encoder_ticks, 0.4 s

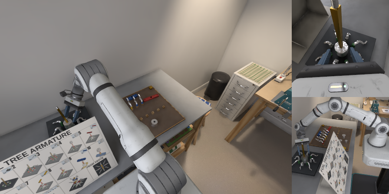R joints -5 62 70 42 74 45, 652 197 89, -34 62 -71, 88 47 -1, 63. Torso joints 529. Base. Camera -10 105 781, 57 -39 -72, -57 -82 0
1991,2758,2849,2529,2889,2562,63,529,0,0,2048

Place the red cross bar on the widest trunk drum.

2083,2706,2910,2490,2898,2562,63,529,0,0,2048
